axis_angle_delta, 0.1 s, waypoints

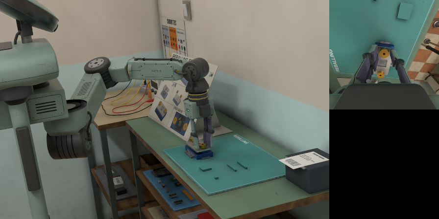R 656 52 60, 0 0 -100, -99 -15 0, 32. Camera 111 -1446 638, 26 92 -27, 95 -30 -11

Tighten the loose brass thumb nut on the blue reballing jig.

position: 0.0 0.0 0.0; rotation: 0.00 0.00 1.00 30.0
